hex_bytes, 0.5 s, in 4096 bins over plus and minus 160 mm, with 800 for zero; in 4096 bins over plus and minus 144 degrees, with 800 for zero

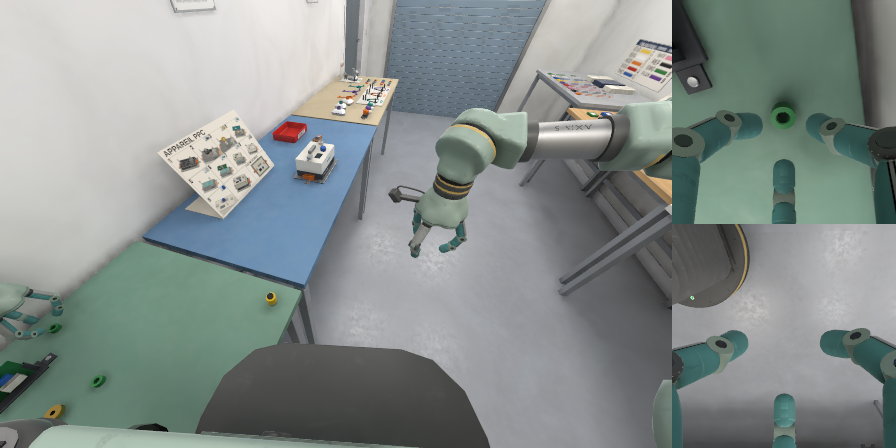R 204 393 323, 1 100 0, 75 0 66, 60, tips 0 -38 146, 33 19 146, -33 19 147. L -752 584 222, 0 100 0, -100 0 8, 38, tips 0 27 147, 23 -13 147, -23 -13 147. Base. Camera 1493, 0 72 70, 100 0 0

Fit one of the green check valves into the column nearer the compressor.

80080080080080080093C80080080080080080080080080080880E8038028007F6BBC800800800800800800800800800800800800
